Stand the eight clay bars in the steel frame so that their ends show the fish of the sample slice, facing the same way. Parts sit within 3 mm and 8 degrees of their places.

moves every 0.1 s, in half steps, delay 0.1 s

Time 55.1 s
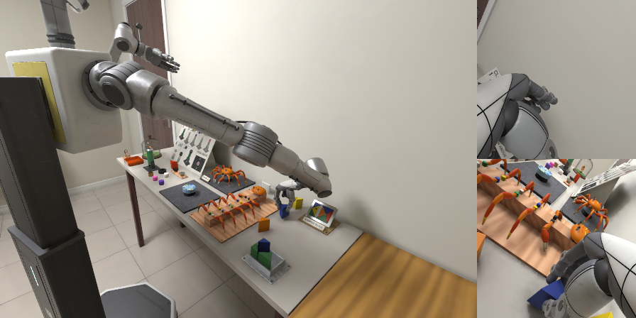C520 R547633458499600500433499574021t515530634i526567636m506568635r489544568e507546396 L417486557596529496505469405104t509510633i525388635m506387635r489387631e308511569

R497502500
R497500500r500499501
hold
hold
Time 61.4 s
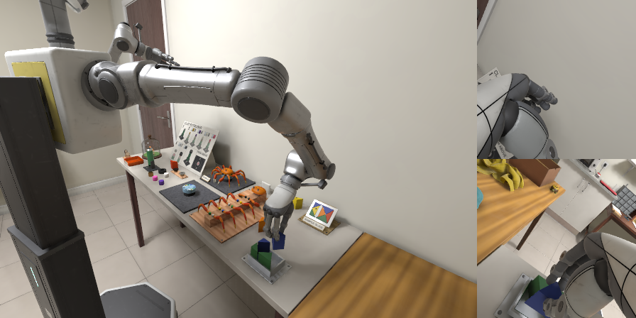C520 R528616394498600497428497431018t516532633i526566636m506567635r489546560e506509370 L417486557596529496505469405104t509510633i525388635m506387635r489387631e308511569

Rt499510497
Rt499510497
R497504500t499510497
R494514501500500497500t499509498
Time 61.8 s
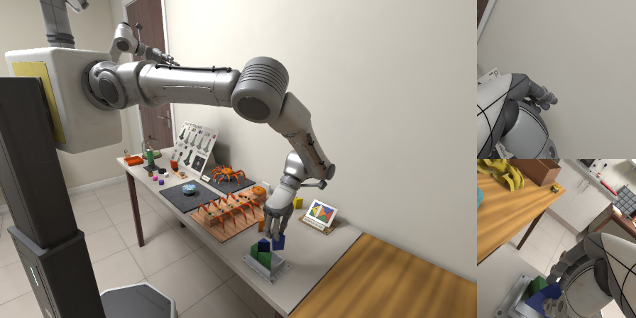C520 R528616393498600498428497431018t516532634i526566636m506567635r489546560e506509369 L417486557596529496505469405104t509510633i525388635m506387635r489387631e308511569

R493522502499500494500t499509498
R493526499t499509498
R494528498t499510497
R494528498t499510497
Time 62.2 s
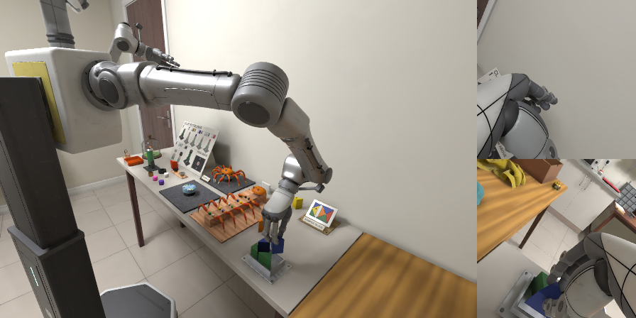C520 R528621394500600497428498431019t515532634i526566636m506567635r489546560e506512370 L417486557596529496505469405104t509510633i525388635m506387635r489387631e308511569

R497526497t498510497
R500522500t498509498m500496499
R500518500t498509498
R502514501t498509497
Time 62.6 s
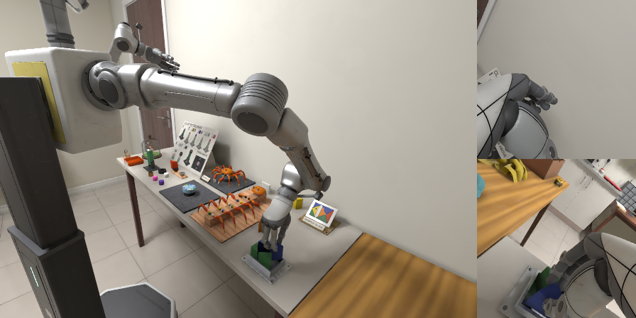C520 R527627393500600497428498431018t516532634i526566636m506567635r489546560e506517371 L417486557596529496505469405104t509510633i525388635m506387635r489387631e308511569

R499512502t498510497
R497510500t498509497
R498506499t498509498
Rt498509498
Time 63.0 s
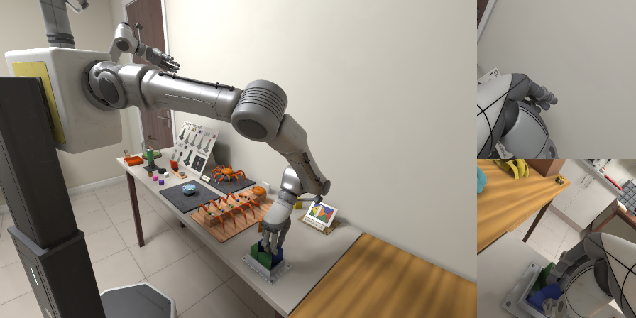C520 R528630394500600497428498431018t516532633i526566636m506567635r489546560e506520372 L417486557596529496505469405104t509510633i525388635m506387635r489387631e308511569

Rt498509498
Rt498510497
Rt498510497
Rt498510497
Rt498507499i500497499m500497499
Rt499502500i500499500m500499500
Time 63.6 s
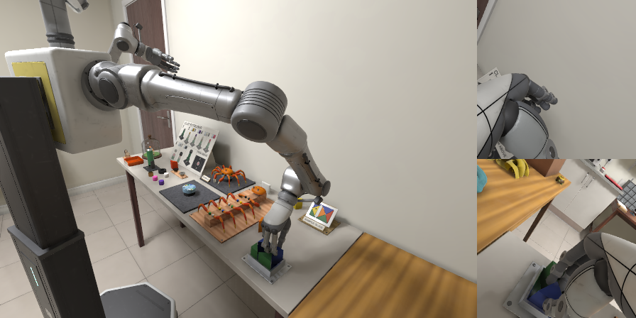C520 R528630394500600497428498431018t516532634i526566636m506567635r489546560e506520372 L417486557596529496505469405104t509510633i525388635m506387635r489387631e308511569

Rt500499500i500501500m500501500
hold
Ri500501500m500501500
Rt500500499i500501500m500502500
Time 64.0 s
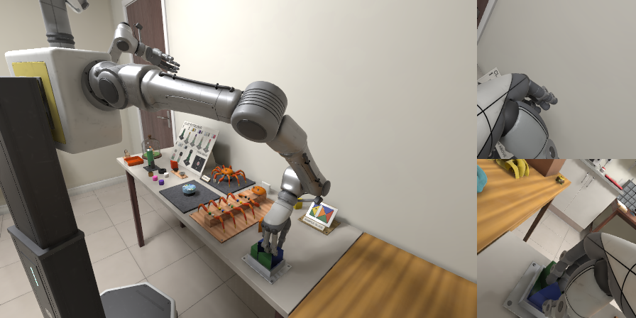C520 R528630394500600497428498431021t515530634i526567636m506568635r489546560e506520372 L417486557596529496505469405104t509510633i525388635m506387635r489387631e308511569

Rt500498500i500503500m500504500
hold
Rt500499500m500504501
R497498500t500501500
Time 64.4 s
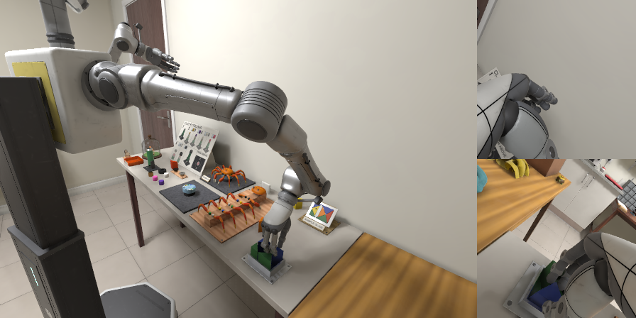C520 R528630394500600497428498431025t515529634i526570636m506569634r489546560e506520372 L417486557596529496505469405104t509510633i525388635m506387635r489387631e308511569

R500498500t500502500m500504501
Ri500499500
hold
hold
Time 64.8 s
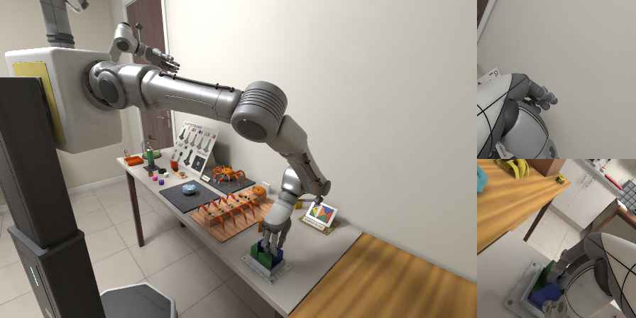C520 R528630394500600497428498431025t515530634i526570636m506571635r489546560e506520372 L417486557596529496505469405104t509510633i525388635m506387635r489387631e308511569

R496490499
R496480502500498500500t500499500i500501500m501503501
R497474510500492500500t500497500i500505500m501505501r500499504
R496474525500482500500m500502500r500499506
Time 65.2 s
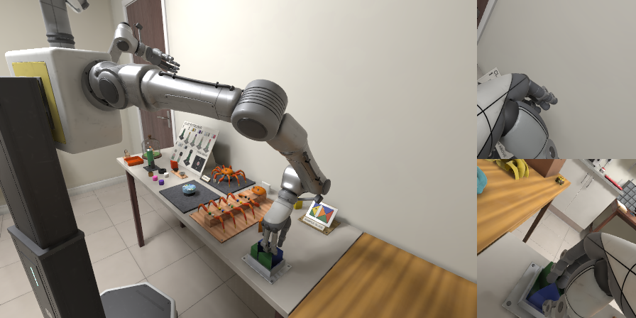C520 R528628394500600497428498430026t515530634i526570636m507574636r489546560e507518372 L417486557596529496505469405104t509510633i525388635m506387635r489387631e308511569

R490482551502462501500r500499506
R487492574502444501500t500499500r500499506
R486498594503430500500r500499505
R485498604501424498500r500499504
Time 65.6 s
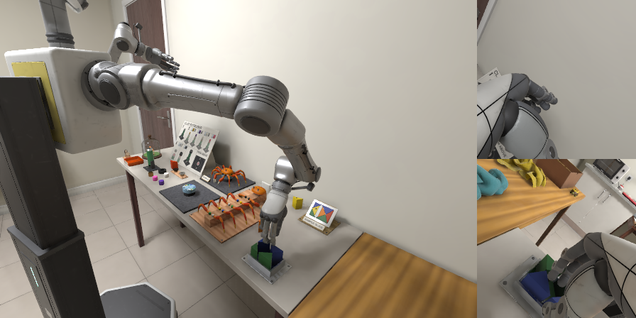C520 R527625406500600498453498412031t515527634i526575636m506575636r489544568e509519378 L416486557596529496505469405104t509510633i525388635m506387635r489387631e308511569

R484498606500420500500r500499502
R484498603500422500500
R484498593502430501500
R487500577503444500500
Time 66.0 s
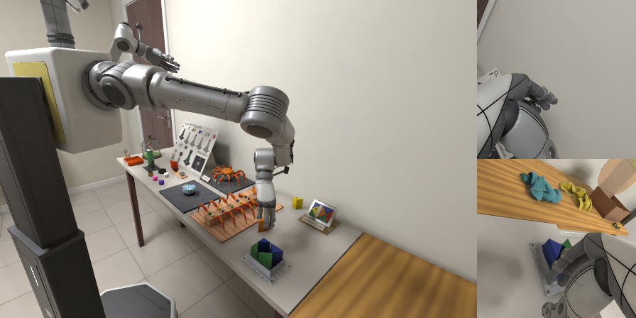C520 R524626425500600499501499400032t515527634i526575636m506575636r489543571e511523387 L417486557596529496505469405104t509510633i525388635m506387635r489387631e308511569

R491506549500462500500
R496512525500480500500
R498508509
hold
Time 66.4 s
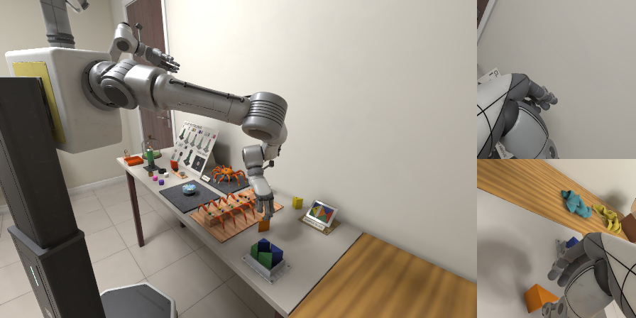C520 R523627437500600499530499405032t515527634i526575636m506575636r489543571e512527394 L416486557596529496505469405104t509510633i525388635m506387635r489387631e308511569

R496498499
hold
hold
R498506499
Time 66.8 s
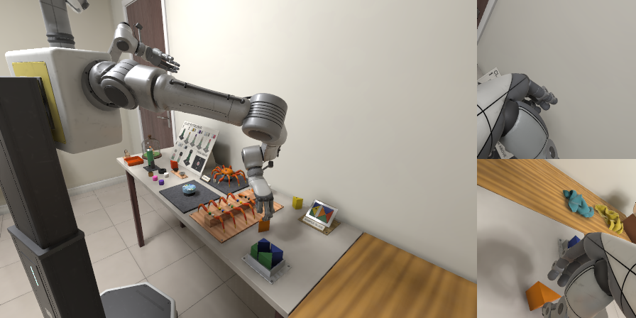C520 R523627437500600500530500405032t515527634i526575636m506575636r489543571e512527394 L417486557596529496505469405104t509510633i525388635m506387635r489387631e308511569

R497512497501500498500
R497518497
R497516497i499497500m500498500
R498514499t501504501i499494500m500495500
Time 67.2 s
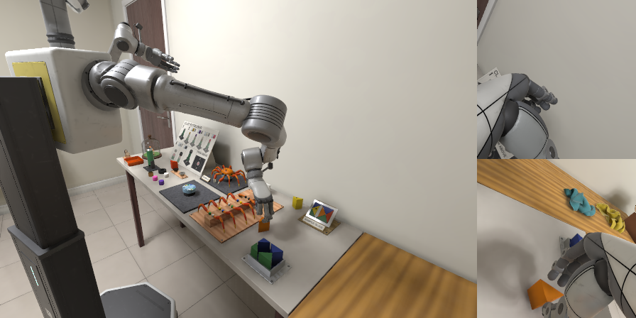C520 R523630437500600500531500405032t515527634i526575636m506575636r489543571e512529394 L417486557596529496505469405104t509510633i525388635m506387635r489387631e308511569

R497508500i500494500m500495500
R497504500i500494500m500495500
Rt501505500m500495500
Rt500504499i500497499m500499499
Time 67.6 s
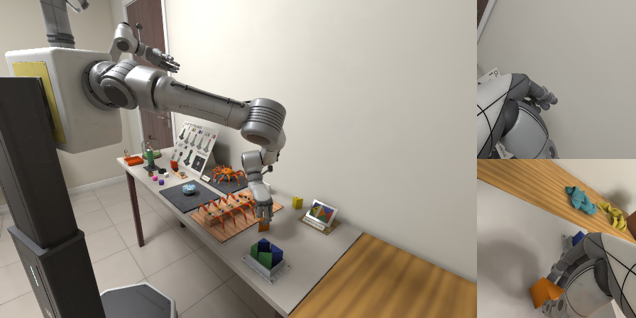C520 R523633437500600500530500405022t515530635i526568636m506569636r489543571e512530395 L417486557596529496505469405104t509510633i525388635m506387635r489387631e308511569

Rt501508497i499496498m500498498r500500498
Rt501512496i499494498m500496498r500500497
Rt501511497r500500497
Rt501511497r500500497
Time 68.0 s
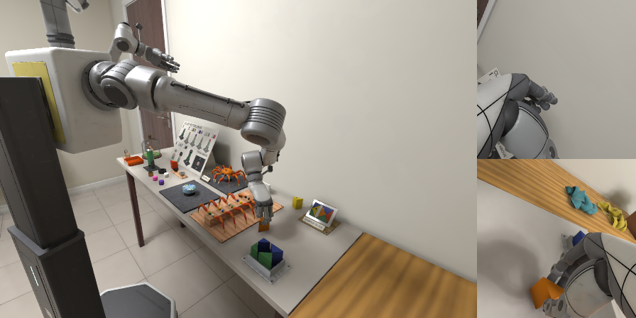C520 R523633437500600500530500405020t516532634i526568635m506569635r489543569e512530395 L417486557596529496505469405104t509510633i525388635m506387635r489387631e308511569

R498498499t500510497m500495498r500500497
Rt500510498r500500497
Rt500510498r500501497
Rt500510497r500501497
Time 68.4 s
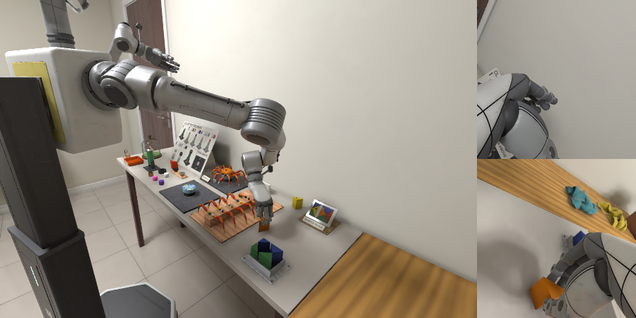C520 R523633437500600500530500405020t516532634i526568636m507569635r489543566e512530395 L417486557596529496505469405104t509510633i525388635m506387635r489387631e308511569

Rt500511497r500501497
R498492499500502500500t500511497r500501497
R498486496500508500500t500510497
R499466486500524500500t500510497r500501499
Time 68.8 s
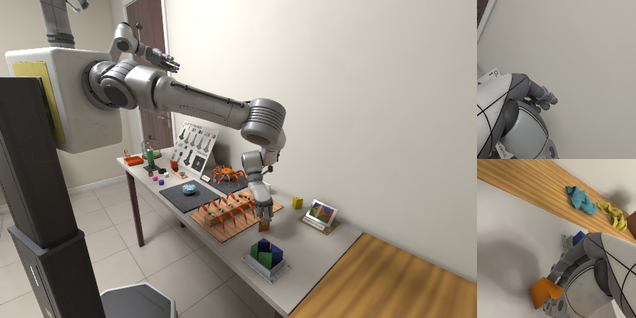C520 R523633437500600500530500405020t516532634i526567636m507569635r489545562e512530395 L417486557596529496505469405104t509510633i525388635m506387635r489387631e308511569

R497442472498548499500t500510497r500502499
R497426459498572499500t500510497
R496426451500588500500t500510498
R496442445500598500500t500510498
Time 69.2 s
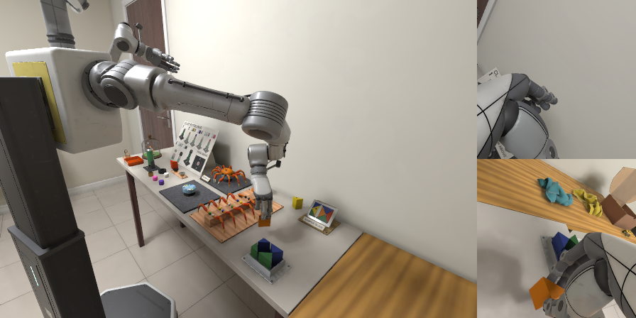C520 R523621431501600500491500400020t516532634i526567636m507569635r489547560e512522387 L417486557596529496505469405104t509510633i525388635m506387635r489387631e308511569

R496466445499600502500t500510498
R496486445500602503500t500511497
R497494443500602503500t500511497
R498496442499602502500t500511497
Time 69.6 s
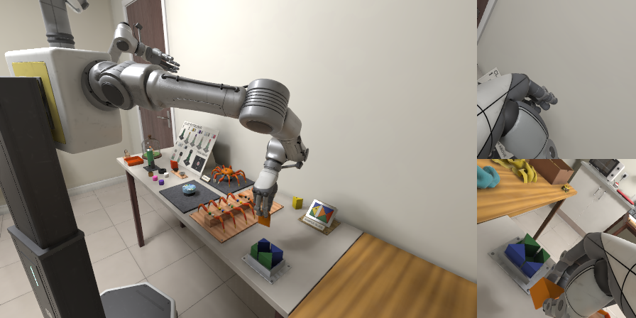C520 R522615420500600499428499430020t516532634i526567636m507569635r489547560e509517377 L417486557596529496505469405104t509510633i525388635m506387635r489387631e308511569

R498498442500602500500t500510497
R495498442500602500500t500510497
R497496441502602501500t500510497
R495496442502600501500t500510498
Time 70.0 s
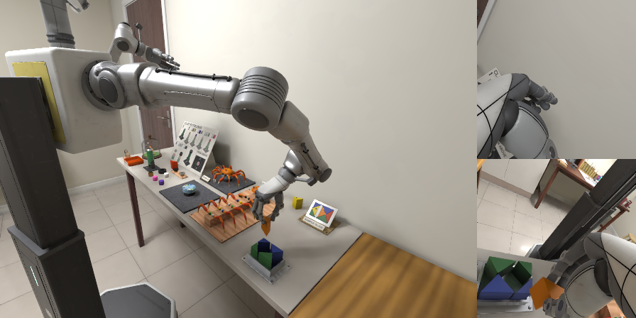C520 R522615410499600498401499486020t516532634i526567636m507569635r489547560e505512368 L417486557596529496505469405104t509510633i525388635m506387635r489387631e308511569

R497498443503602500500t500510498
R497500446503596500500t500510498
R497500449501584498500t500511497
R497504462500564500500t500511497
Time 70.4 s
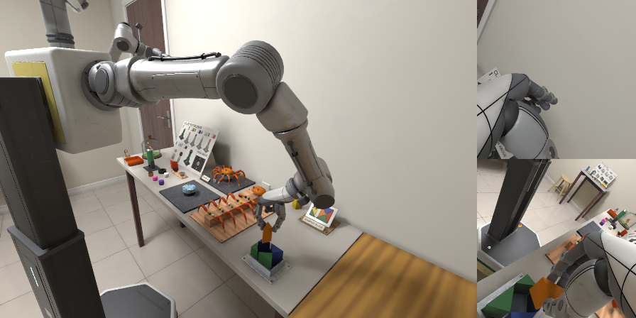C520 R522615399497600501415497553020t516532634i526567636m507569635r489547560e500501358 L417486557596529496505469405104t509510633i525388635m506387635r489387631e308511569

R497510475500538500500t500510497
R497510487501518498500t500510497
Rt500510497
R497500497t500510498m500496499
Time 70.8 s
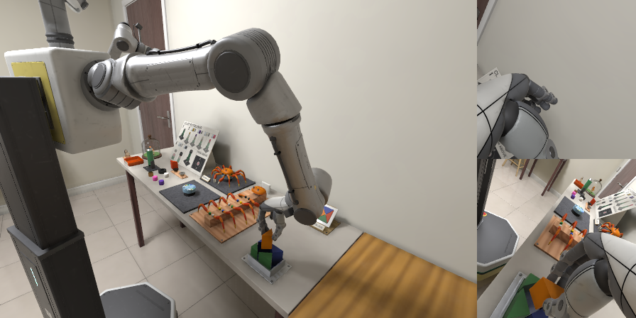C520 R522616393497600502436497577020t516532634i526567636m507569635r489547560e498497356 L416486557596529496505469405104t509510633i525388635m506387635r489387631e308511569

Rt500510498
Rt500510497
Rt500510497
R497498500t500510497
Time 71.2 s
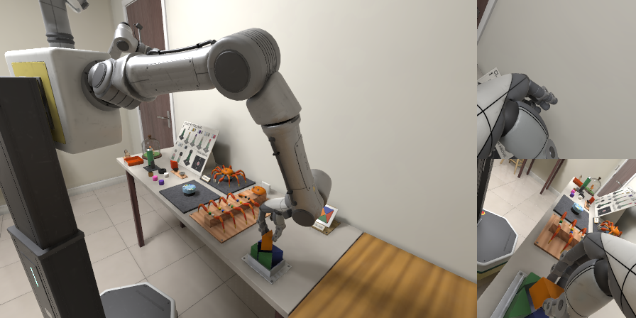C520 R522617393498600502437497577020t516532634i526567636m507569635r489547560e497497356 L417486557596529496505469405104t509510633i525388635m506387635r489387631e308511569

R494508501498502499500t500510497
R494518501t500510497
R496524499497502500500t500510497
R500526497t500510498
